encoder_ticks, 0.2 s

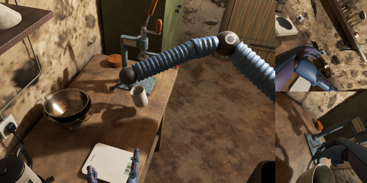R joints 128 23 -129 74 82 -96 98, 904 -297 991, -15 -23 -96, 47 -87 14, 0, tips 27 39 145, 27 52 142, 7 40 138, -9 36 58. L joints 62 34 1 120 50 -83 118, 735 309 1283, 56 -82 7, -79 -52 33, 116, tips 15 27 139, 23 -111 142, 6 -111 142, -11 -111 137. Torso joints 236. Camera 566 615 1864, 23 -70 -68, -95 -32 1
3508,2314,582,2895,2982,952,3165,0,27,39,145,27,52,142,7,40,138,-9,36,58,2750,2432,2058,3413,2611,1107,3396,116,15,27,139,23,-111,142,6,-111,142,-11,-111,137,236

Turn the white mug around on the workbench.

3509,2312,584,2891,2984,948,3160,0,18,75,134,18,28,130,5,30,133,-9,35,58,2750,2432,2057,3413,2611,1107,3396,116,15,27,139,23,-111,142,6,-111,142,-11,-111,137,236
